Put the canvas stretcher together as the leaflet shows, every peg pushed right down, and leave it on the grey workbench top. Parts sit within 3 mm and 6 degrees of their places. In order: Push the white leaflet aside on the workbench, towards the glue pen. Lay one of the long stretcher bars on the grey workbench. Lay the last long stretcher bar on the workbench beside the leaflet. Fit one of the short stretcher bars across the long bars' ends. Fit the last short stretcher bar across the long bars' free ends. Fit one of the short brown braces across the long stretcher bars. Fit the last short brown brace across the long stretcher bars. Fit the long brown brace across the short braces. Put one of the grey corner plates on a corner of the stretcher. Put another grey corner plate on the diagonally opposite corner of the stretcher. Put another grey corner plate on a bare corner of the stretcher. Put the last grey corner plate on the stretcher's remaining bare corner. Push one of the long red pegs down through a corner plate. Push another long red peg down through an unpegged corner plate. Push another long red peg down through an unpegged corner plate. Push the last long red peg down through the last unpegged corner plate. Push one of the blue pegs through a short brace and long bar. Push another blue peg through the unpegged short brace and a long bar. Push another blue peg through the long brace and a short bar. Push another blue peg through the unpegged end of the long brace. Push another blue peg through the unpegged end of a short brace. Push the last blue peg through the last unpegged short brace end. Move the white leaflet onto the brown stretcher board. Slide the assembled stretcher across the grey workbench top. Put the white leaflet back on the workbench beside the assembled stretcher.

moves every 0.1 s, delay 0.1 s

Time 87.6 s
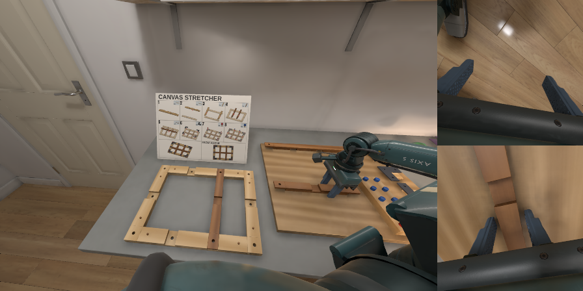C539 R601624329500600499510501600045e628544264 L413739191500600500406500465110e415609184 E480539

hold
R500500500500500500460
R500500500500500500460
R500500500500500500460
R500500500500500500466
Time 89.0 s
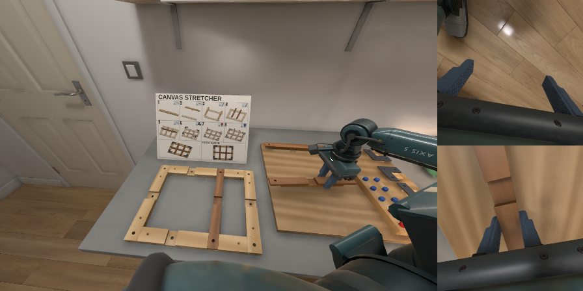C539 R591613329500600500496500600029e628543264 L413739191500600500406500465110e415609184 E480539

R447498501499483501500
R447499501500483501500
R446500502500482501500
R447500502500483501500e481497540
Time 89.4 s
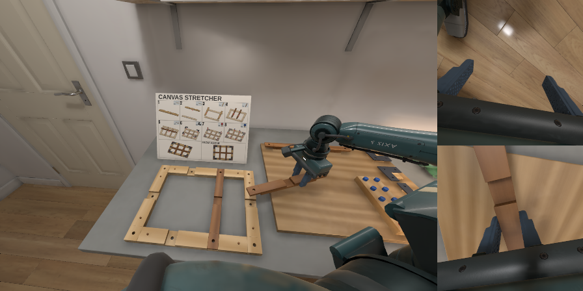C539 R568612330500600499470501595029e623543278 L413739191500600500406500465110e415609184 E480539

R446500502500483501500e476495542
R447499502500483501500e472494541 Le500500498
R448500501500482501500
R447499501500482501500
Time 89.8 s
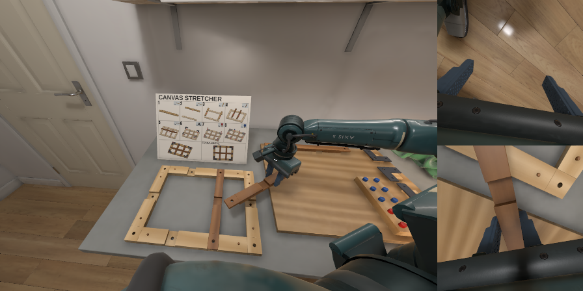C539 R545612331499600498447501585029e613541296 L413739191500600500406500466110e415609185 E480539

R447500502500483501500
R447500501499483501500
R447500501499483501500e455497530
R447499502500483501500
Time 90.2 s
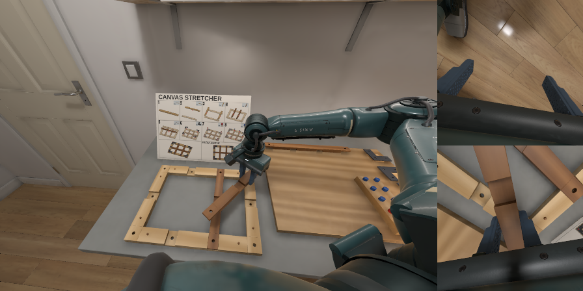C539 R523612331499600497427501568029e596541312 L413739191500600500406500465110e415609184 E480539

R447499502500482500500
R447500501500483500500
R447500501500483501500
R447500501500483501500
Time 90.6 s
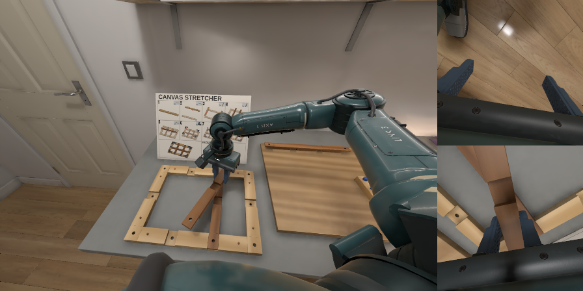C539 R500612332500600497412502547029e575540323 L413739191500600500406500465110e415609184 E480539

R448502501500483501500
R448506502500482501500
R455512502500482501500
R465518501500484500500
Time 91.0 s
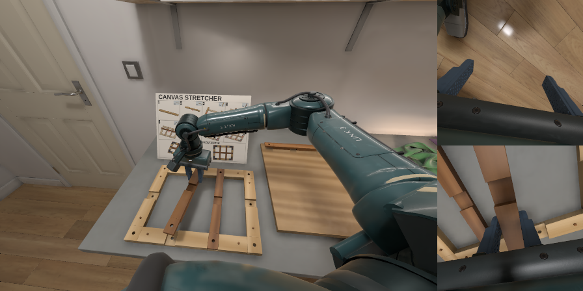C539 R477614333500600496402501522029e553543326 L413739191500600500406500465110e415609184 E480539

R479521501500490500500
R493521500
R500513501500500501500
hold
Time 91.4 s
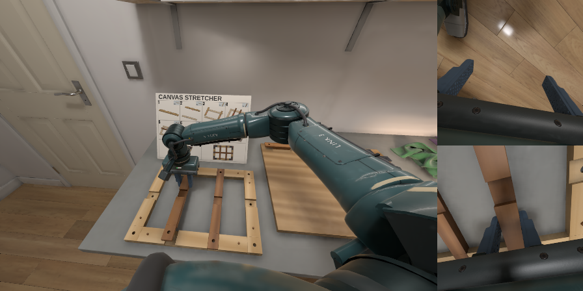C539 R470622333501600496400501510029e541548325 L413739191500600500406500465110e415609184 E480539

hold
hold
R499501499500500502500
R498503499501500504500
R499504500501500505500
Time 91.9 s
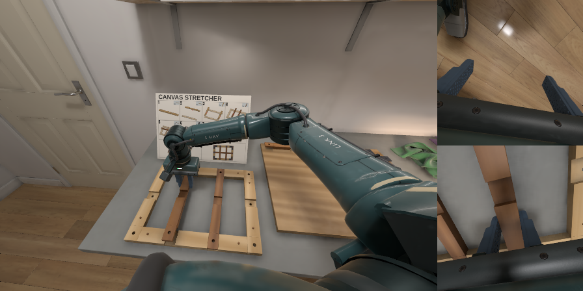C539 R470623333499600496400500510029e542549325 L413739191500600500406500465110e415609184 E480539

R500504501500500505500e508499501
R500502501500500504500e505498501
R500501502e503500500
R500502502502500500500
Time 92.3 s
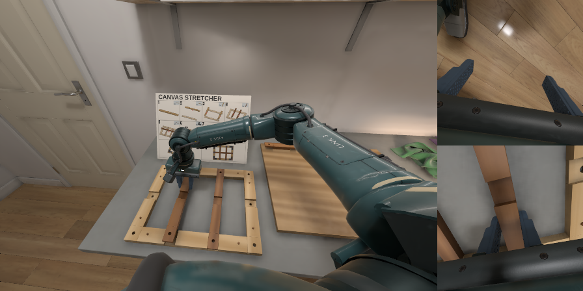C539 R469624333492600497401493510029e545549326 L413739191500600500406500465110e415609184 E480539

R500503501503500499500
R500505499503500499500
R500504499
R501503499
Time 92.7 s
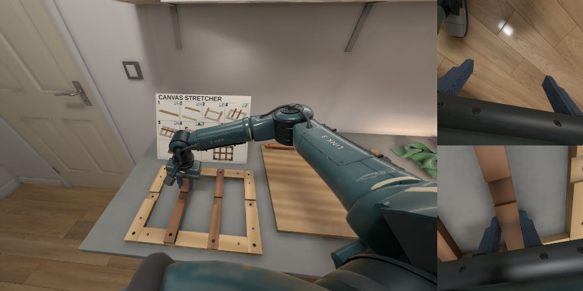C539 R469626334493600500401493509029e545550325 L413739191500600500406500465110e415609185 E480539

R502502500
R501502500500500499500
R500503500499500496500
R500504499499500495500
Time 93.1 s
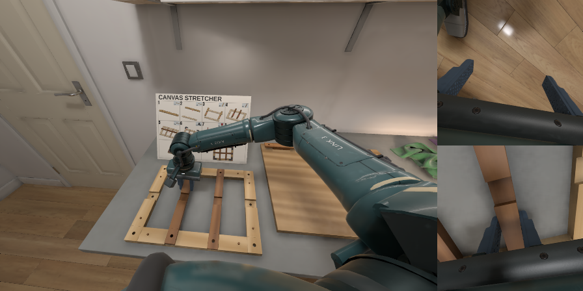C539 R470627334493600501401493509029e545550325 L413739191500600500406500465110e415609184 E480539

R500505500500500495500
hold
R500501500
hold
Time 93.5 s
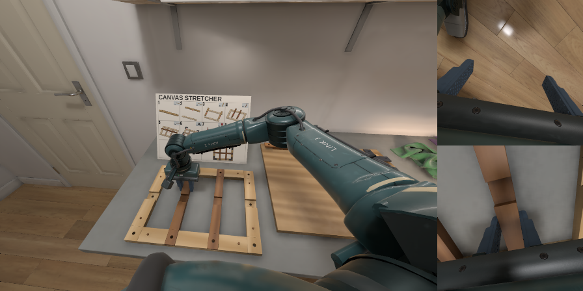C539 R470629334500600500400500509029e541551325 L413739191500600500406500465110e415609184 E480539

hold
R500500500500500500512
hold
hold
hold
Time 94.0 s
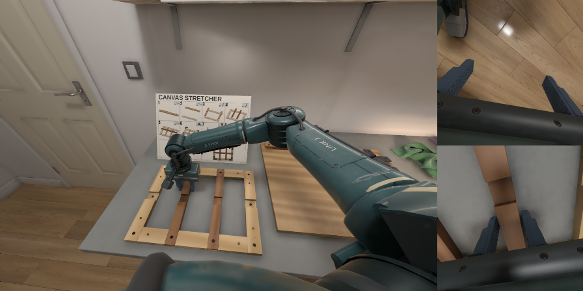C539 R470629334500600500400500509041e541551325 L413739191500600500406500465110e415609184 E480539

R500493500
R500481500
R506470501500504500500
R517463503500510499500
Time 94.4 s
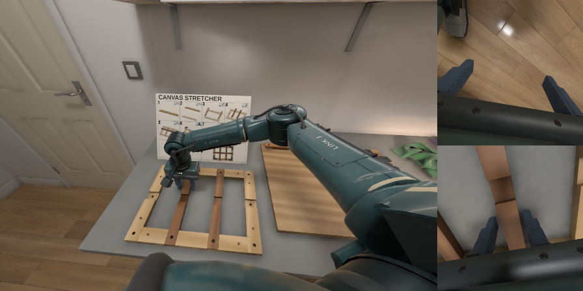C539 R470625334500600500400500509041e541549325 L413739191500600500406500465110e415609184 E480539

R530465505499514500500
R542476506499516500500
R549487507500516500500
R551495507500516499500
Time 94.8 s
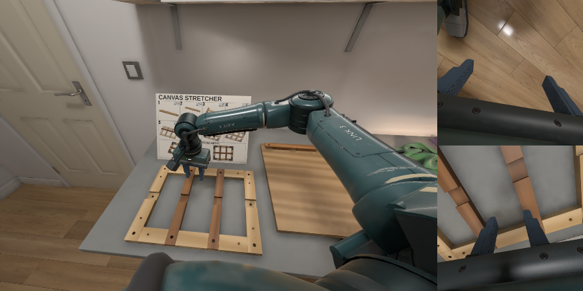C539 R482612335500600500404500528041e555541326 L413739191500600500406500465110e415609185 E480539

R552499508499516499500
R553500508499516500500
R553500508500516500500e547496484
R552500507500516499500e542496483
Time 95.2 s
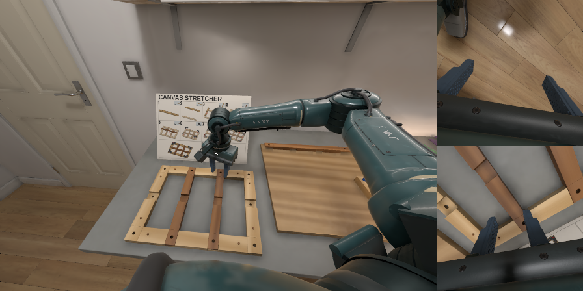C539 R501610338500600499412501547041e576540322 L413739191500600500406500465110e415609184 E480539

R552500508500516499500e541499480
R553501508500516500500e540500477
R551501508500515500500
R552499508500516500500
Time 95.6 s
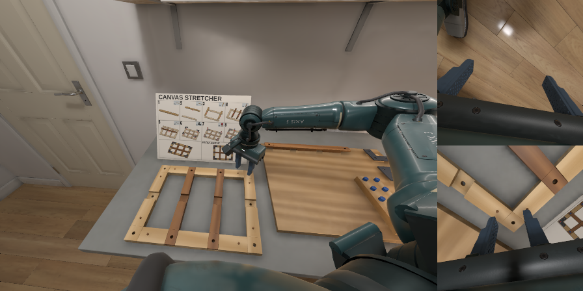C539 R527610342500600500428500569041e594539313 L413739191500600500406500465110e415609184 E480539

R552500507500516499500
R552500507500516499500
R552500508499516500500
R551500508499516500500
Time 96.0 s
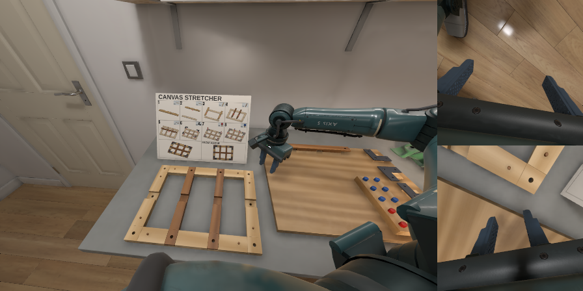C539 R549610345500600500446500584041e609540301 L413739191500600500406500465110e415609184 E480539

R552501508500516499500
R552500507500515499500
R552500507500515500500
R552500508500516500500
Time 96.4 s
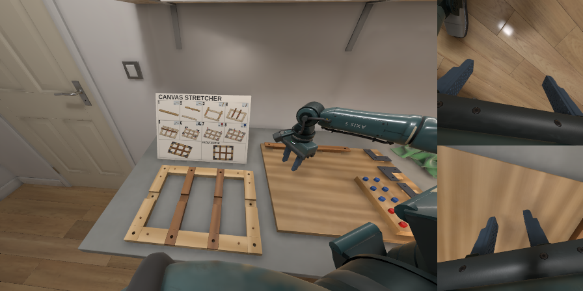C539 R572610348500600499468501595041e617542290 L413739191500600500406500465110e415609184 E480539

R552500508500516499500
R553500508500516499500
R553500508500516500500
R552500508500516500500
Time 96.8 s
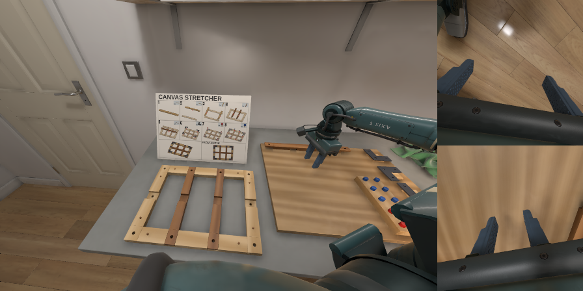C539 R594610351500600499491501600041e621542283 L413739191500600500406500465110e415609184 E480539

R551500508500516499500
R551500508500516499500
R549500507501516500500
R546500507501516500500
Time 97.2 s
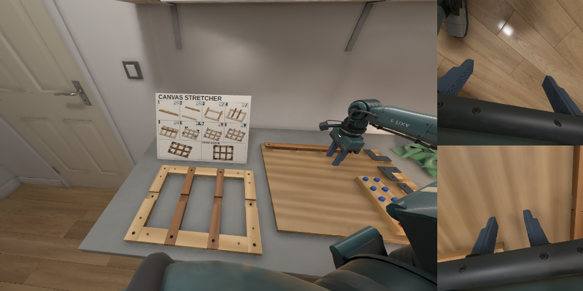C539 R617610354500600498515502599041e622543281 L413739191500600500406500465110e415609184 E480539

R538500506500512499500
R528500505
R518500503500501499500
R508500501
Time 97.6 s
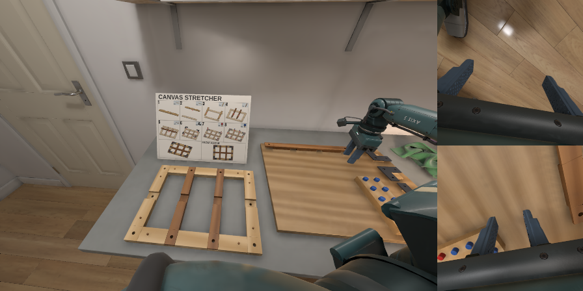C539 R634610357500600499532501595041e621543284 L413739191500600500406500465110e415609184 E480539

hold
hold
B500500501
B501497511
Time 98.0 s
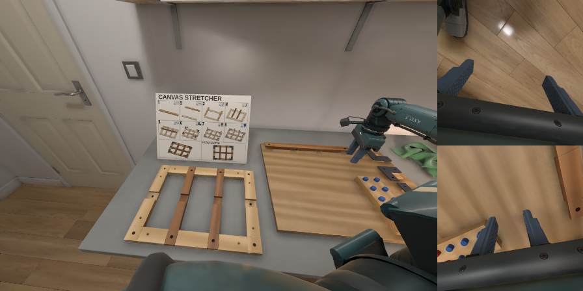C539 R636610357500600499532501595041e620543285 L413739191500600500406500465110e415609184 E480539

B501492528
B502487546
B503484556
B504483557
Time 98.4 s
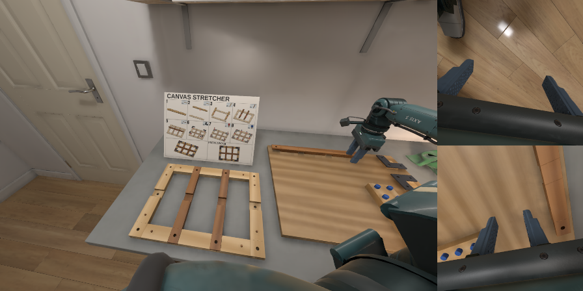C539 R636610357500600499532501595041e620543285 L413739191500600500406500465110e415609184 E480539

B503485549
B502490533
B500496515
hold
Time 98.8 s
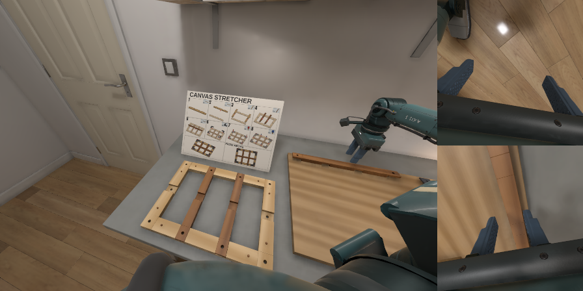C539 R635610357500600499532501595041e620543285 L413739191500600500406500465110e415609184 E480539

hold
hold
hold
hold
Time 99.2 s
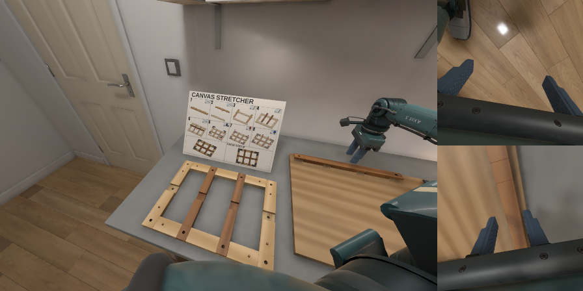C539 R636610357500600499532501595041e620543285 L413739191500600500406500465110e415609184 E480539

hold
R499505501500500500504
R498510502
R498513501
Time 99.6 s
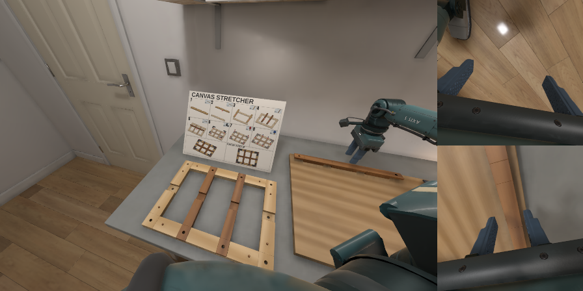C539 R635611357500600499532501595045e620543285 L413739191500600500406500465110e415609184 E480539

R499511501
R500507500
hold
hold
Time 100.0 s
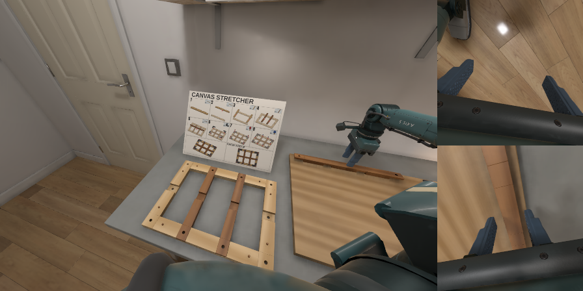C539 R635615357500600499532501595045e619544286 L413739191500600500406500465110e415609184 E480539

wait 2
R500508500
R500517500
R500522500
R500520500
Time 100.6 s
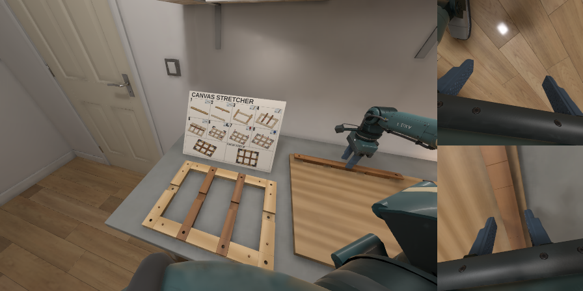C539 R635619357500600499532501595045e619544287 L413739191500600500406500465110e415609184 E480539

R500512500
hold
hold
hold
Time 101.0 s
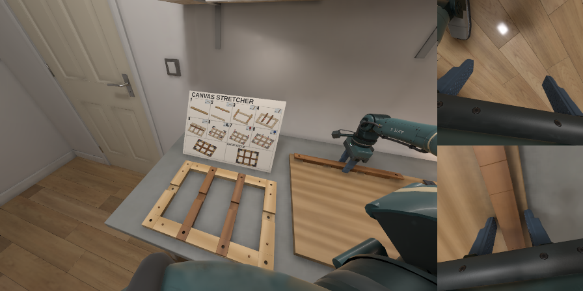C539 R635624357500600499532501595045e618546289 L413739191500600500406500465110e415609184 E480539

hold
R500500500500499500460
R500500500500499500460
R500500500500500500460
R500500500500500500464
